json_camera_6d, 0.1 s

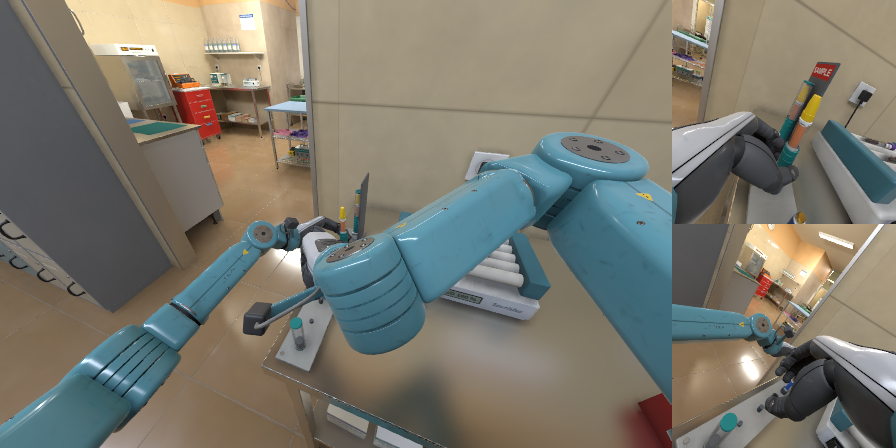R -42 95 380, -20 64 74, -13 -76 63, 33, tips 15 23 124, 24 70 125, 6 71 126. L 26 44 598, 90 42 14, -15 59 -79, 10, tips 15 -34 123, 21 -57 124, 4 -61 125. Base. Head -10 36. Camera 450, 0 -80 -59
{"right": {"position": [-0.042, 0.095, 0.380], "rotation": [-0.971, -0.032, -0.238, -0.129, -0.765, 0.631], "gripper": 0.033, "thumb": [0.015, 0.023, 0.124], "index": [0.024, 0.070, 0.125], "middle": [0.006, 0.071, 0.126]}, "left": {"position": [0.026, 0.044, 0.598], "rotation": [0.415, -0.692, -0.590, -0.147, 0.589, -0.794], "gripper": 0.010, "thumb": [0.015, -0.034, 0.123], "index": [0.021, -0.057, 0.124], "middle": [0.004, -0.061, 0.125]}, "base": [0.000, 0.000, 0.000], "head": [-0.173, 0.637]}

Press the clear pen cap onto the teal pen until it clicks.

{"right": {"position": [-0.061, 0.133, 0.367], "rotation": [-0.956, 0.033, -0.290, -0.219, -0.741, 0.635], "gripper": 0.033, "thumb": [0.015, 0.023, 0.124], "index": [0.024, 0.070, 0.125], "middle": [0.006, 0.071, 0.126]}, "left": {"position": [0.019, 0.043, 0.600], "rotation": [0.419, -0.694, -0.585, -0.140, 0.587, -0.797], "gripper": 0.000, "thumb": [0.014, -0.041, 0.121], "index": [0.021, -0.053, 0.124], "middle": [0.004, -0.053, 0.121]}, "base": [0.000, 0.000, 0.000], "head": [-0.173, 0.637]}
